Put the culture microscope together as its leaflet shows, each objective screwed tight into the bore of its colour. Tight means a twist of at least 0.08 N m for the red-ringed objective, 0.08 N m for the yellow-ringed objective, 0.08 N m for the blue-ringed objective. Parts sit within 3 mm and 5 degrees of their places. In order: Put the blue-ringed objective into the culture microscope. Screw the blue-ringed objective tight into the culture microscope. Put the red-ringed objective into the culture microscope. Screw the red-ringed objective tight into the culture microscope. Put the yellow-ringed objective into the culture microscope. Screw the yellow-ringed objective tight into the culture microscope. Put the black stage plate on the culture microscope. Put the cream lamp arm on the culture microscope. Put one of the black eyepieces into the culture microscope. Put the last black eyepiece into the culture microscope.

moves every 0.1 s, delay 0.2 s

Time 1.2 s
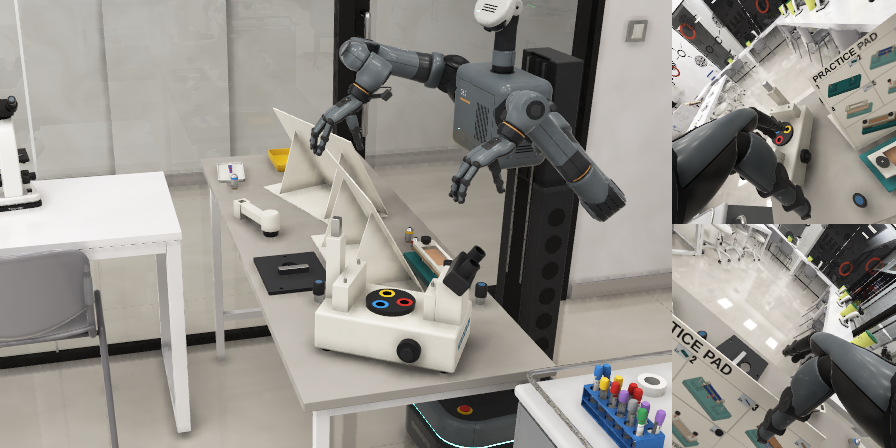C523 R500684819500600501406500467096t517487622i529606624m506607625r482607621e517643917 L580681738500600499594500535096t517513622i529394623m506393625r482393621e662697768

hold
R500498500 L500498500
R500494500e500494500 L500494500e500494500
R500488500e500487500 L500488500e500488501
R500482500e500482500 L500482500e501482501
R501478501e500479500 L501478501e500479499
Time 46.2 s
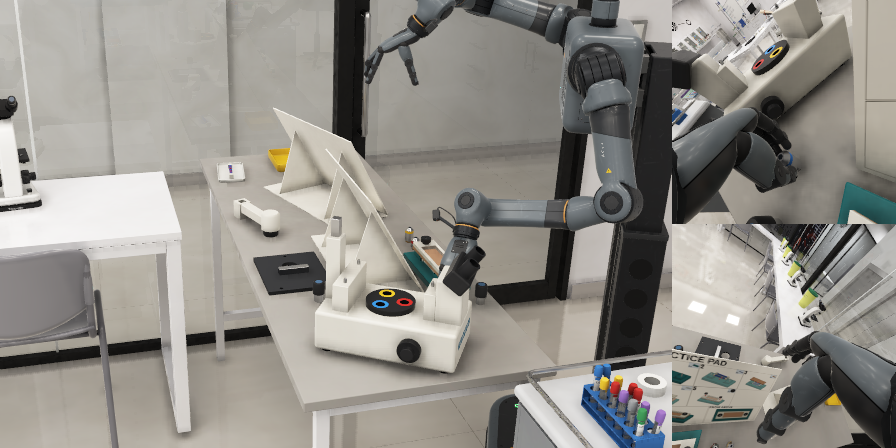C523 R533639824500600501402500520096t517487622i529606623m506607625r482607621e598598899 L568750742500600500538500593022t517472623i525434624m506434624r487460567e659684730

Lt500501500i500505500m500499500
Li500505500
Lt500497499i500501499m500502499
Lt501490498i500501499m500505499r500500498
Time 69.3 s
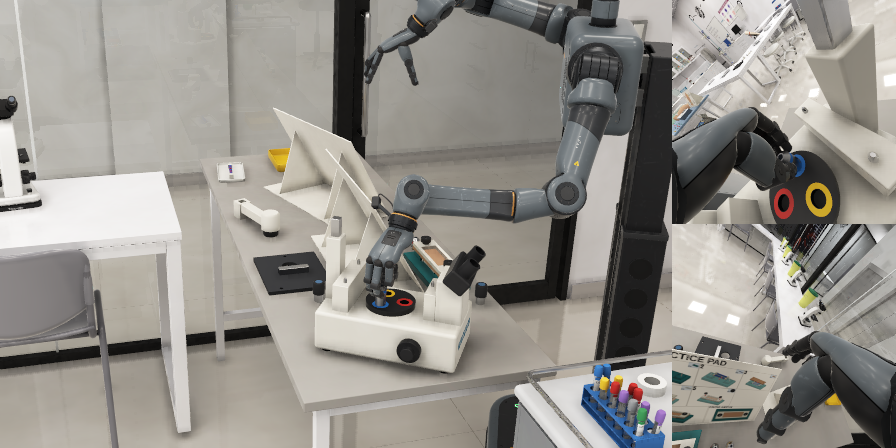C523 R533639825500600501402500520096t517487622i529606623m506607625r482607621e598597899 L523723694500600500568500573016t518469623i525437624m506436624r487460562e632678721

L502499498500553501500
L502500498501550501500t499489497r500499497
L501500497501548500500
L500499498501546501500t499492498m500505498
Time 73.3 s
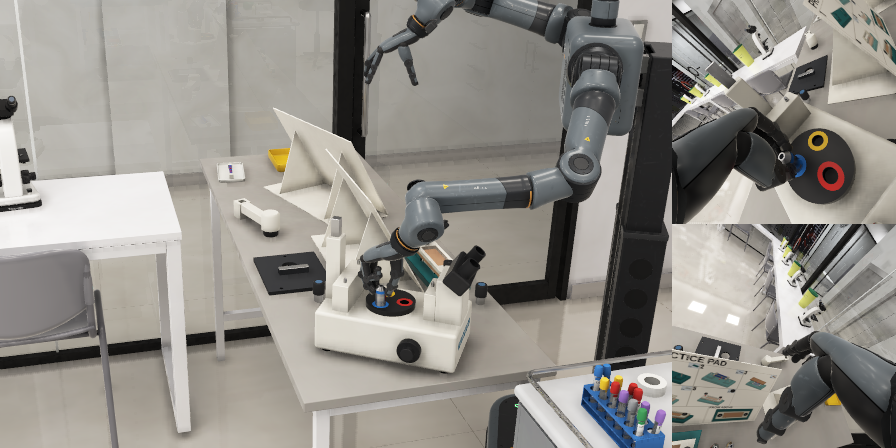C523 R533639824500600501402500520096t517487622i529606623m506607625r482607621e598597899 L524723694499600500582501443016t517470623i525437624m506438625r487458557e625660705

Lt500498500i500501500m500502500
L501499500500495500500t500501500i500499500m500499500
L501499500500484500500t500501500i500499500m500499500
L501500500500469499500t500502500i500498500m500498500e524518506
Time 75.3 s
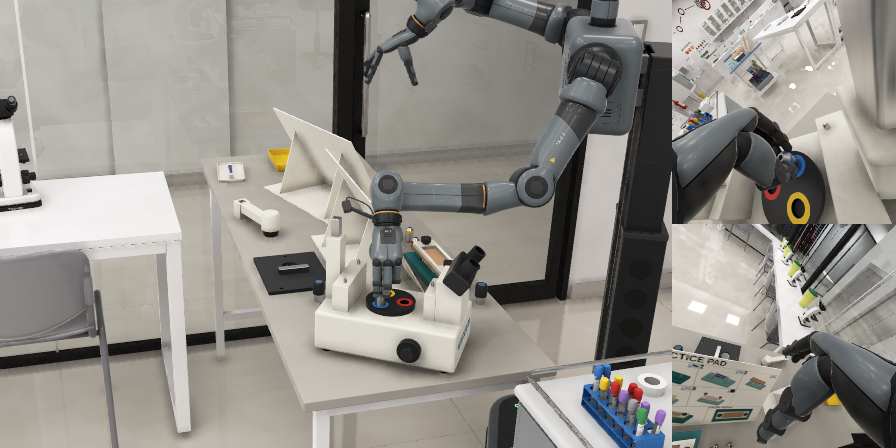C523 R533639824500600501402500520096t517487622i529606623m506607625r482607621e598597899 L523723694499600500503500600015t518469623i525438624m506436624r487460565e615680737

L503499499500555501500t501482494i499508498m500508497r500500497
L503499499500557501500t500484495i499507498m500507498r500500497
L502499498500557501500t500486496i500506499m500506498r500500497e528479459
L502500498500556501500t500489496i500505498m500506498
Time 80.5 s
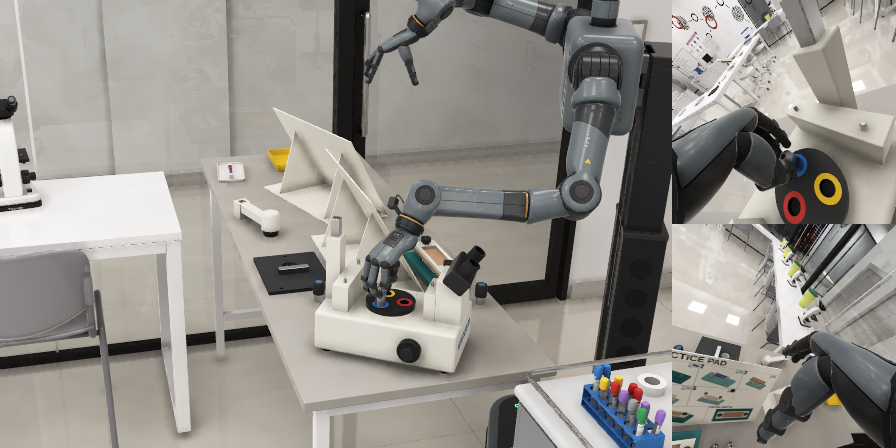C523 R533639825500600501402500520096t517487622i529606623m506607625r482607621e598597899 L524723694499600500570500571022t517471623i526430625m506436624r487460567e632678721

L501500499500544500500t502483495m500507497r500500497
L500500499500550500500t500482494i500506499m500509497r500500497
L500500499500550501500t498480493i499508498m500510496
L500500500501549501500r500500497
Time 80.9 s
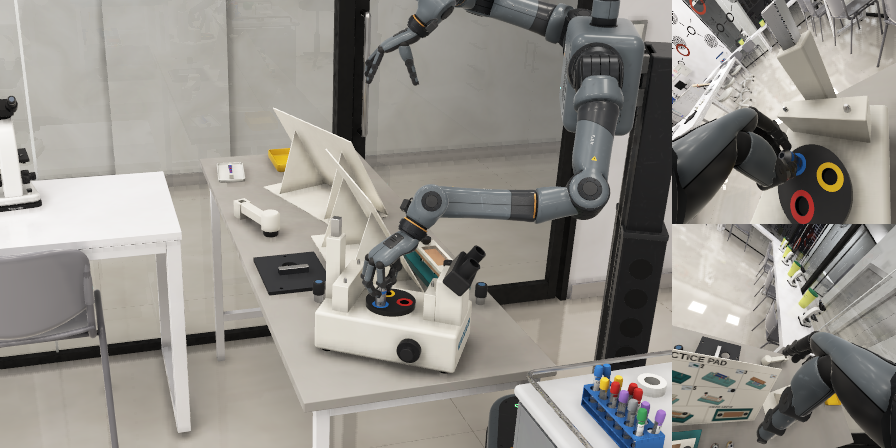C523 R534639824500600501402500520096t517487622i529606623m506607625r482607621e598597899 L524723694500600500595500531015t520467623i525435623m506437623r487460563e636670711

L500500501501549500500t497479492i499512497m500510496
L500499503500542501500r500500497
R500500503 L500499506501529501500i499515496r500499498
L500498507501516500500t503481493i499516495m500505498r500499498
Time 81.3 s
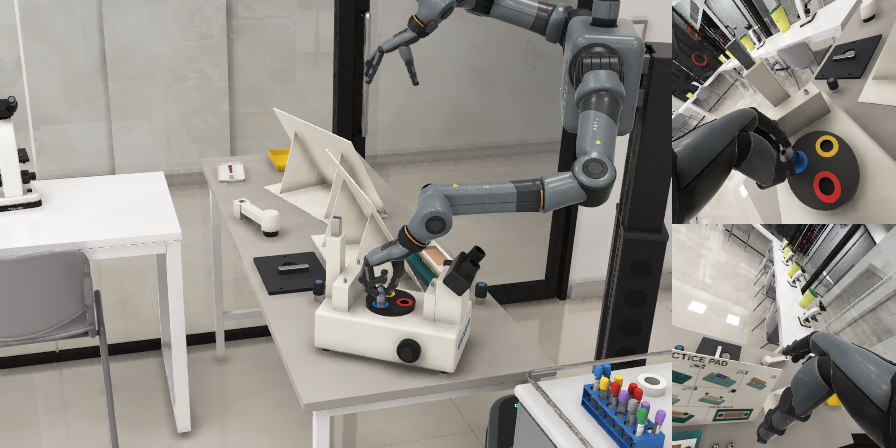C523 R533639823500600501402500520096t517487622i529606623m506607625r482607621e598597899 L524723692500600499590500456011t516465622i525432624m506443622r487460559e629659703

hold
Lt503482494i499515496m500502500r500499499
hold
Lt502484494i499514496m500501500r500499499
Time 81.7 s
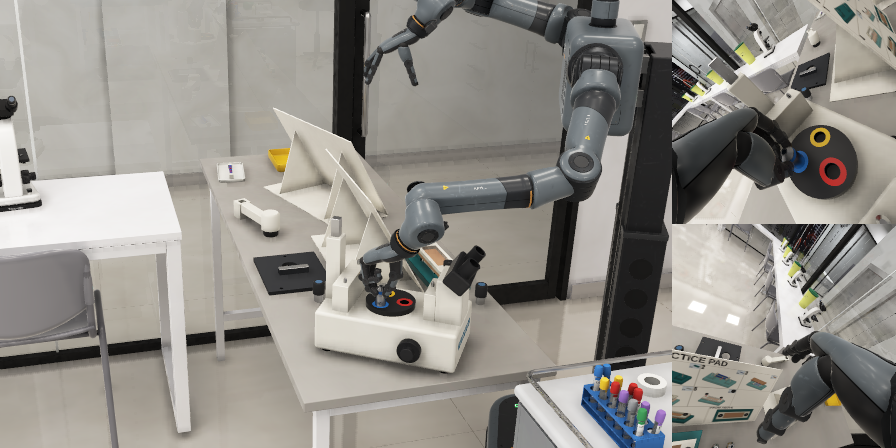C523 R533639823500600501402500520096t517487622i529606623m506607625r482607621e598597899 L524723692499600500583500444010t516466622i525433624m506444622r487459557e625658704

L502498507t501491497i499508498m500500499
L502497507t500499500i500501500r500501500
L503497506t500501500i500499500m500499500
L503496506t500501500i500498500m500498500
R502499503 L502495506t500501499i500498499m500497500
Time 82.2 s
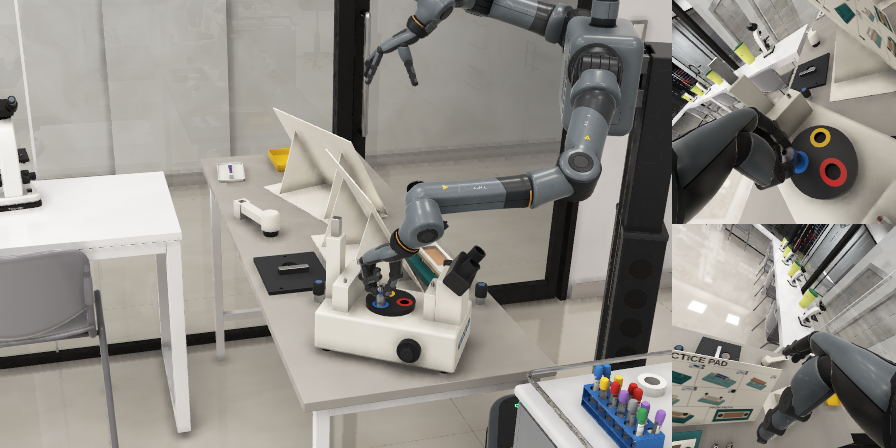C523 R533639824500600501402500520096t517487622i529606623m506607625r482607621e598597899 L523723692499600500583500444013t516468623i525431625m506444622r487459557e625658704

L502494507t500502500i500497500m500496500
L502489506500501500500t501510500i501492500m500485501r500500503
L503480504t502511500i501493500m500484501r500501505
L504471504t502508500i500497500m500488501r500501505
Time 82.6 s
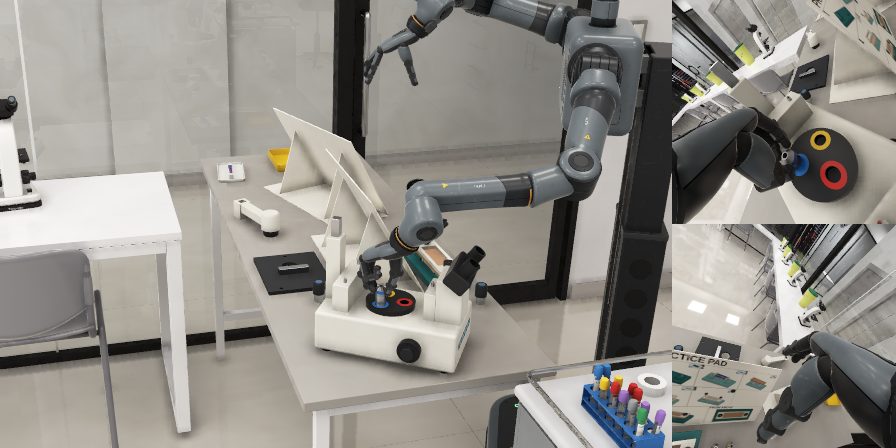C523 R533639825500600501402500520096t517487622i529606623m506607625r482607621e598597899 L524720694499600500582500443027t516474623i526426624m506435623r487459558e625657703

R500500499 L507466509500498499500t501505501i500499500r500501506
R500500498 L513467519500496499500t500501501i500501501m500499501r500500505
L519474533500496500500i500502501
L522483544501496500500i500502500
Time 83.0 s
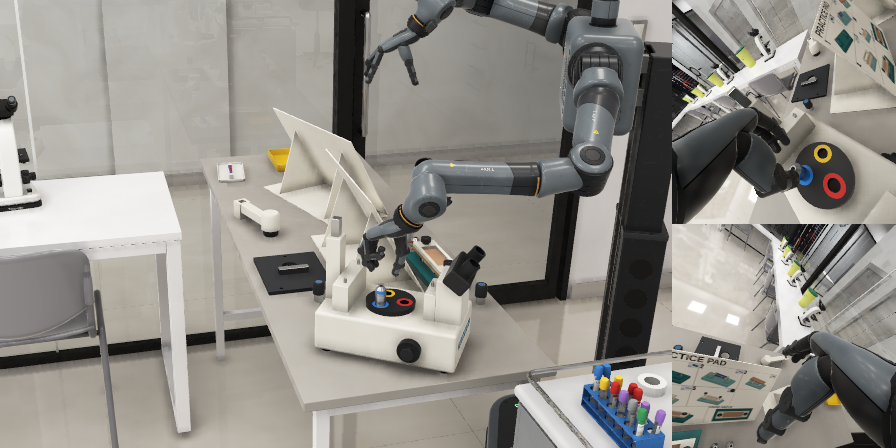C523 R533639824500600501402500520096t517487622i529606623m506607625r482607621e598597899 L527706700500600499584500446039t517481624i526424625m506426624r487460565e633653699

L522490548501496500500r500500501
R500500502 L521495550501496499500
L520499550501496499500
L520501549500496500500
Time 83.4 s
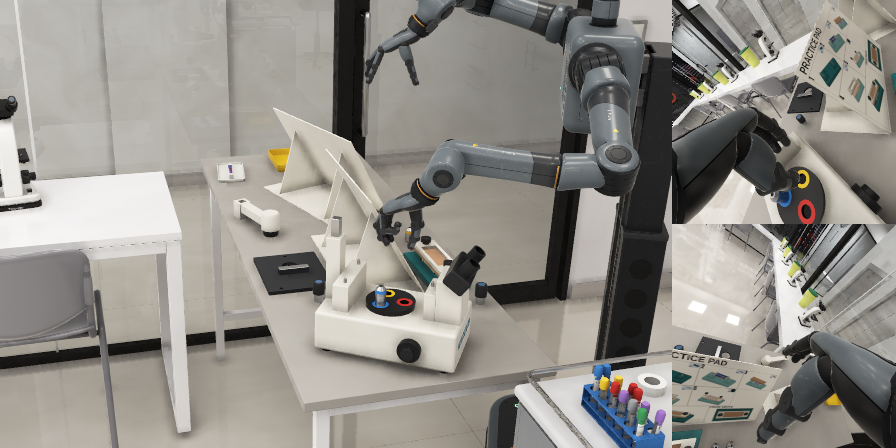C523 R534639824500600501402500520096t517487622i529606623m506607625r482607621e598597899 L536702718500600500587500451038t517480624i526426625m506426625r487460567e645653697

L519502549500496500500
L519503551501496500500
L518504551501496500500
L517505550500496500500
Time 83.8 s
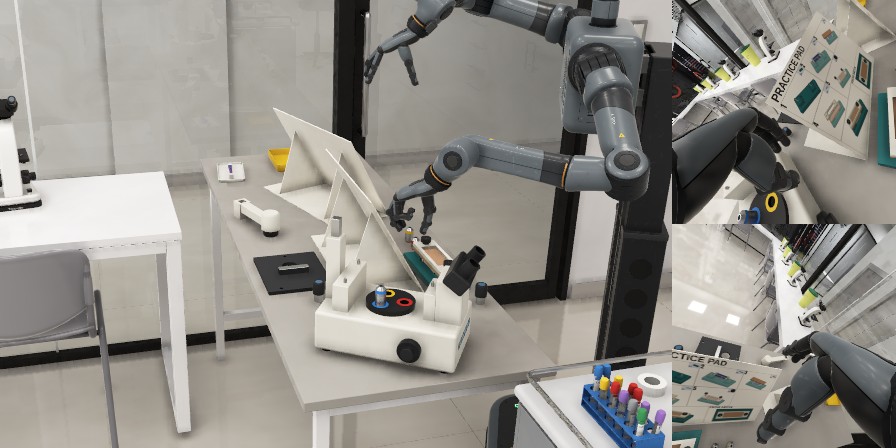C523 R533639824500600501402500520096t517487622i529606623m506607625r482607621e598597899 L544703740500600500590500456038t517480624i526426625m506426625r487460567e650657700

L515506550500496500500
L514507551500496500500
L513507552500496500500
L513509551500496500500
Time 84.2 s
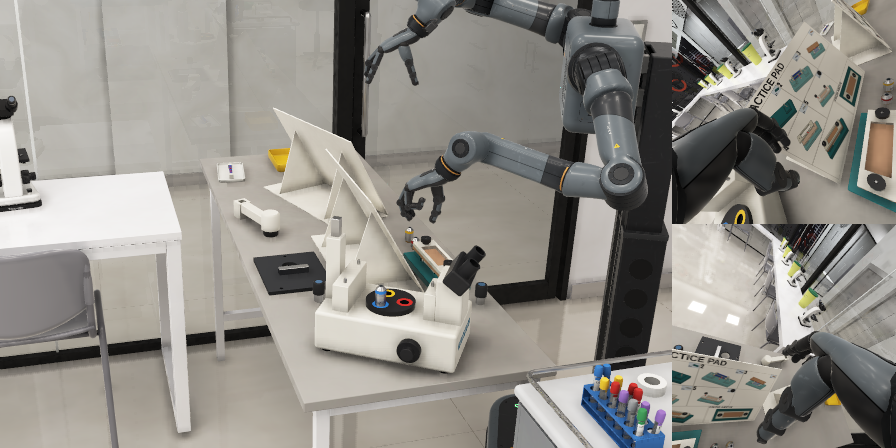C523 R533639824500600501402500520096t517487622i529606623m506607625r482607621e598597899 L552707765500600500593500463038t517480624i526426625m506426625r487460567e650666706

L512510551501496500500
L510511551501497499500
L508513551500497499500
L506514551500496500500
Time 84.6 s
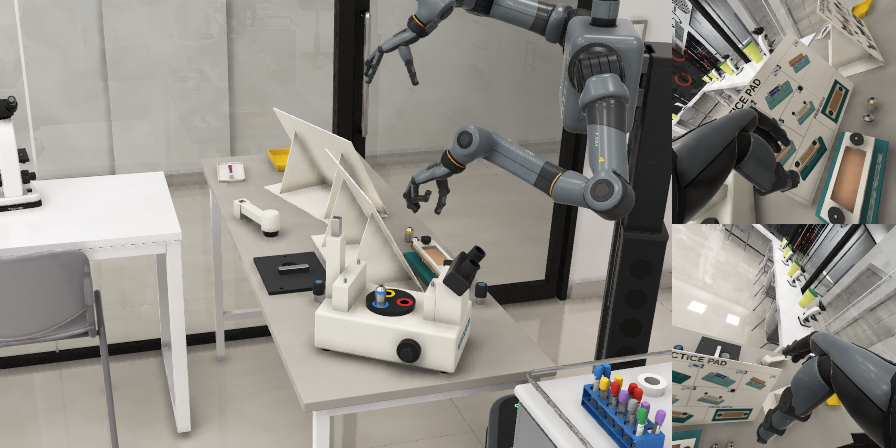C523 R533639824500600501402500520096t517487622i529606623m506607625r482607621e598597899 L557711787500600500595500468038t517480624i526426625m506426625r487460567e646677717

L505516551500496500500
L503518551500496500500
L501520549500496500500
L498524547501496500500
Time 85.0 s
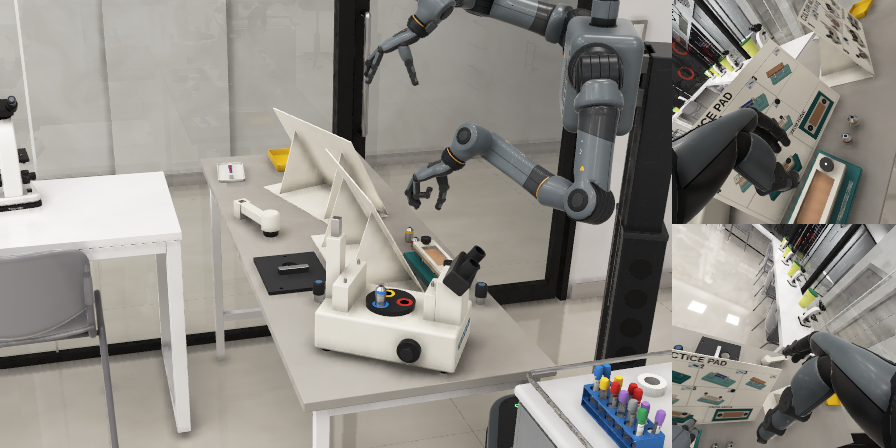C523 R533639824500600501402500520096t517487622i529606623m506607625r482607621e598597899 L559719809500600500597500474038t517480624i526426625m506426625r487460567e640686733

L495528544501496500500
L494533538500496500500
L493538529500496501500
L494537518
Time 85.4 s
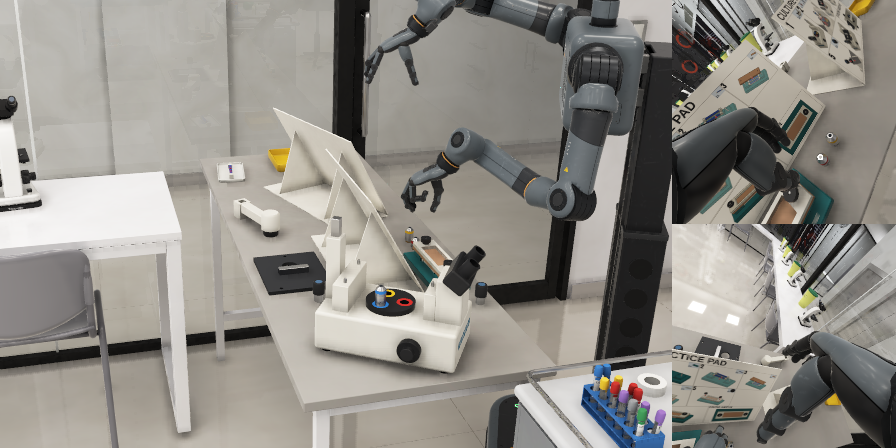C523 R533639824500600501402500520096t517487622i529606623m506607625r482607621e598597899 L557732827500600499598499480038t517480624i526426625m506426625r487460567e635690749

L497527508501499500500
L499516501
L500507499
L500503499
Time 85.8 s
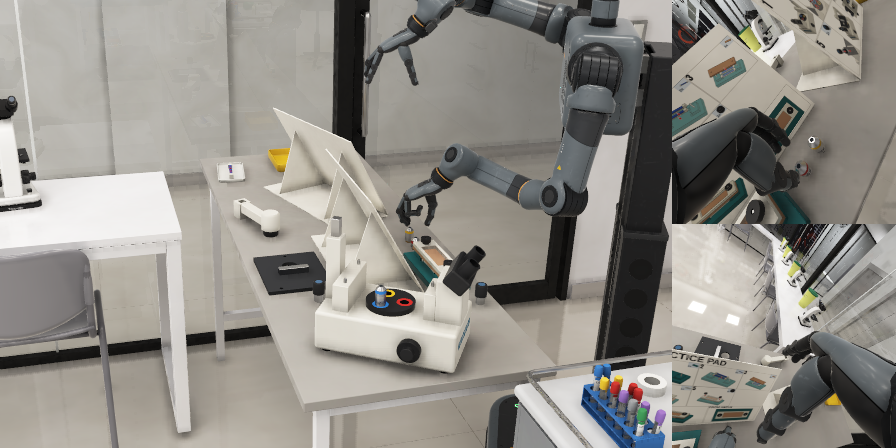C523 R533639824500600501402500520096t517487622i529606623m506607625r482607621e598597899 L556742830500600500598500482038t517480624i526426625m506426625r487460567e634691755

hold
hold
L500506499
L500513499
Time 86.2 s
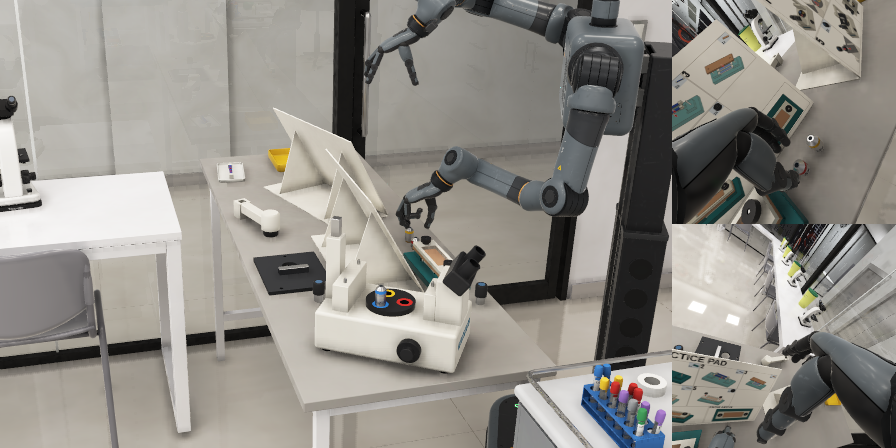C523 R533639824500600501402500520096t517487622i529606623m506607625r482607621e598597899 L556743830500600500598500482038t517480624i526426625m506426625r487460567e634691754

L500517500
L500518500t500498500i500503500m500503500e498500500
L500518500t500496500i500501500m500502500e497500500
L500517500t500492499i500503500m500503499r500500498e498500501
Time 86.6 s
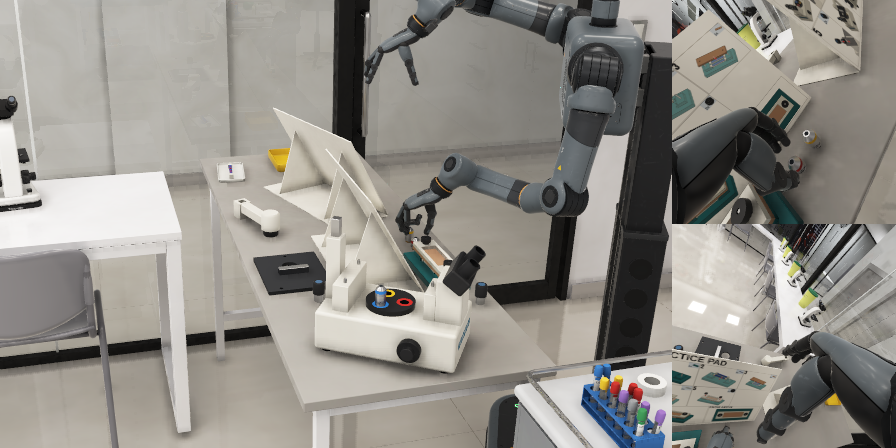C523 R533639824500600501402500520096t517487622i529606623m506607625r482607621e598598899 L556749830500600500598500482037t517480624i526426625m506426625r487460567e634691755

L500512501t500496500i500504500m500504500r500499500e497499500
L500507501t500497500i500502500m500502500r500499500e495498498
Lt500501500i500501500r500500501e496499497
L500501499t500498500i500501500m500501500
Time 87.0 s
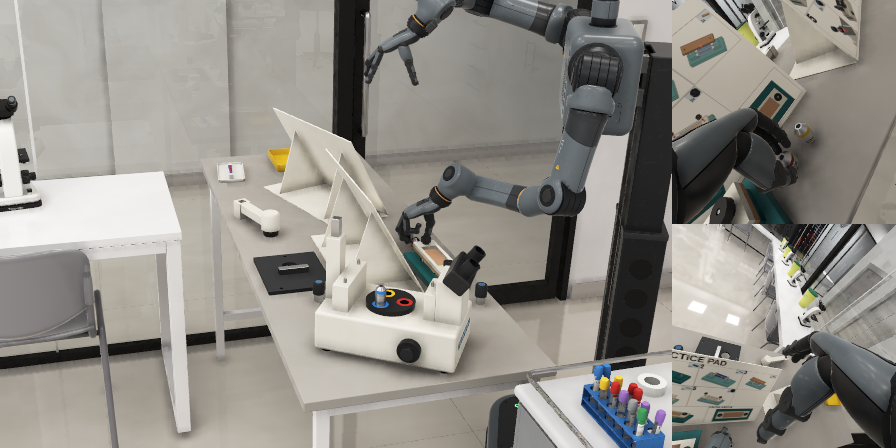C523 R533639824500600501402500520096t517487622i529606623m506607625r482607621e598597899 L555755830500600500598500482027t517474624i526430625m506430624r487459566e632690755

Lt500501500
Lt500498500i500502500m500503500
Lt500496500i500505500m500505500
hold
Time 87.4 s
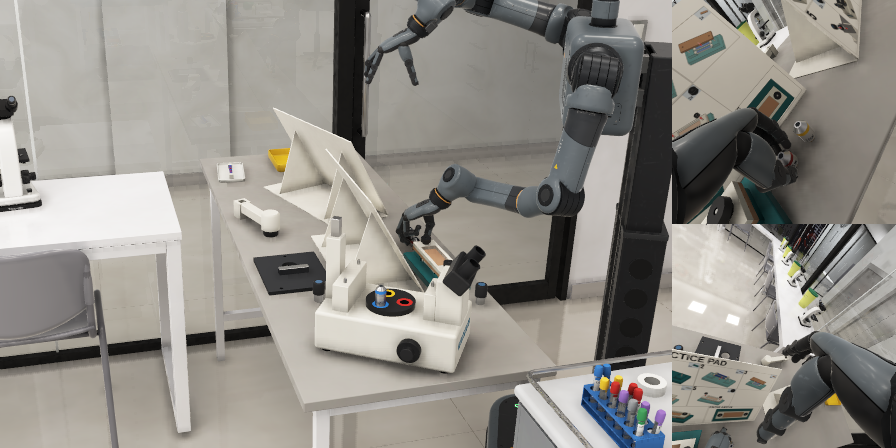C523 R533639824500600501402500520096t517487622i529606623m506607625r482607621e598598899 L555755830500600500598500482026t517474624i526431625m506432624r487460567e632690754

Lt500496500i500505500m500505500
Lt500496500i500505500m500505500
Lt500501500i500503500m500499500
Lt500495499i500502499m500502499
Lt501490497i500503499m500504498r500500497
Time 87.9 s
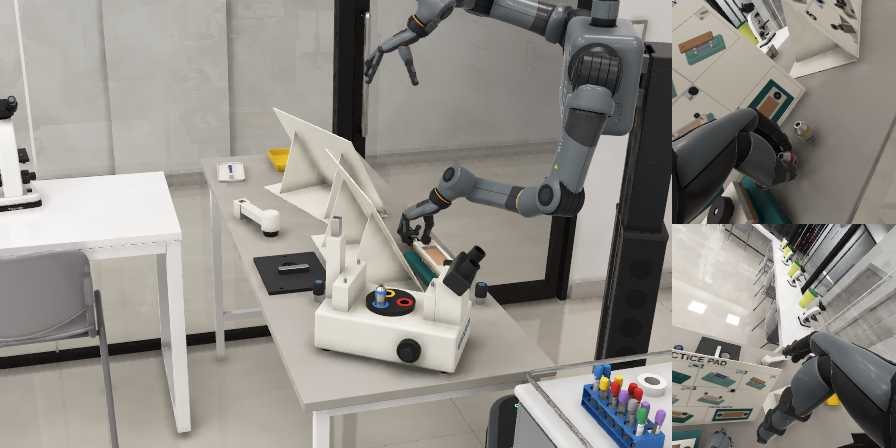C523 R533639824500600501402500520096t517487622i529606623m506607625r482607621e598598899 L555755830500600500598500482018t517471624i525437625m506436625r487460567e632690754

Lt501488497i500504499m500505498
Lt501491498i500503499r500500497
Lt501491498i500505499r500500497
Lm500505498r500500497
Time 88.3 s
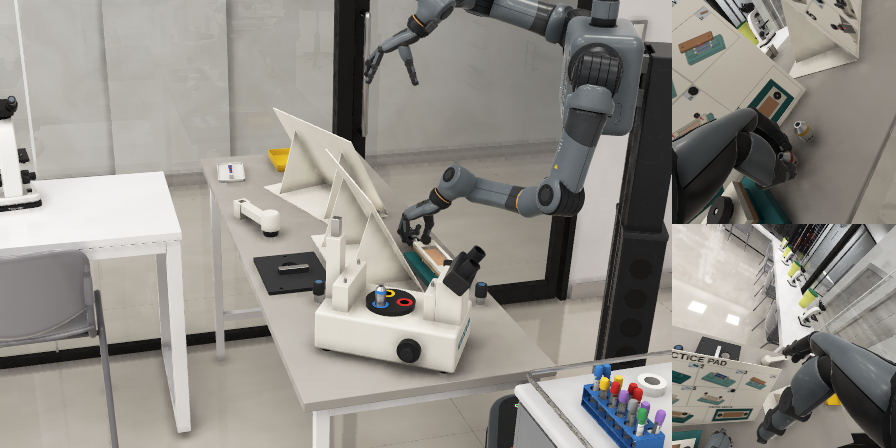C523 R533639824500600501402500520096t517487622i529606623m506607625r482607621e598598899 L555755830500600500598500482016t517469623i525436625m506436625r487460564e632690754

Lr500500497
Lt501490497i500505498r500500497
L500497500
L501493500r500499497
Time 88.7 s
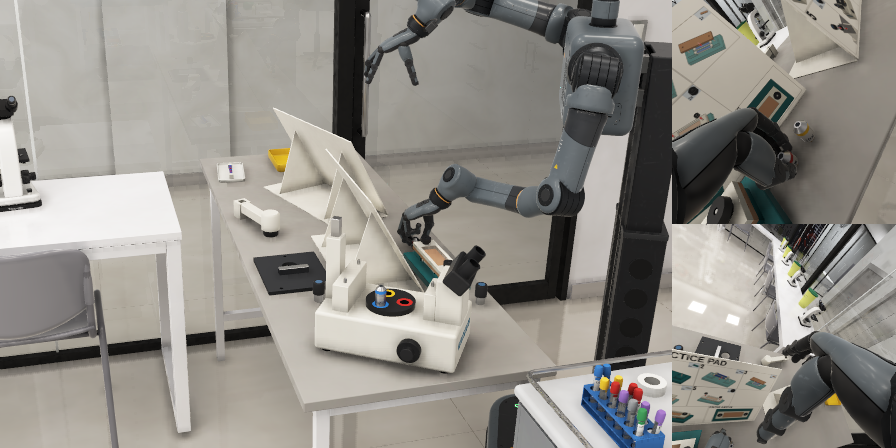C523 R533639824500600501402500520096t517487622i529606623m506607625r482607621e598598899 L555755830500600500598500482016t517469624i525437625m506436624r487460561e632690754

L501483499500498500500m500506498
L502473496500496500500t501489497i500506499
L505463489500492500500r500499499
L508457481500488500500t501488497
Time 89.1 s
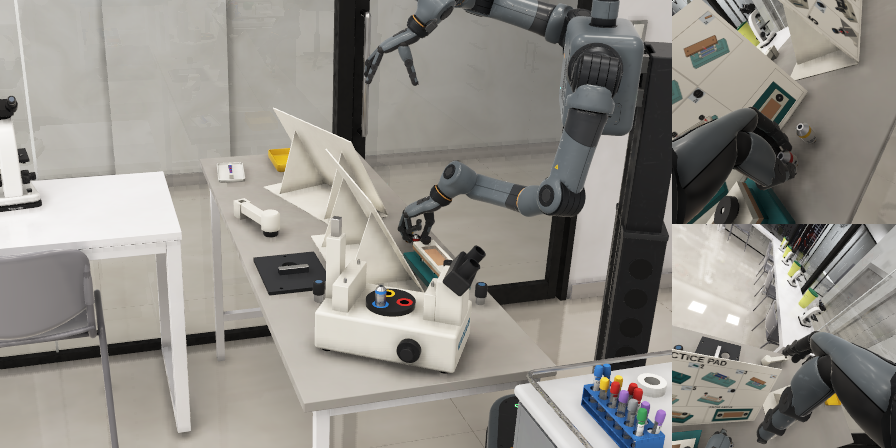C523 R533639824500600501402500520096t517487622i529606623m506607625r482607621e598598899 L556750830500600500599500484016t517469623i525437624m506437624r487459558e633691754

L509459471500486500500i499507498r500499499e516500490
L509464463499485500500e517499486
L507469456499484499500e518499486
L505473453499484499500e518498486
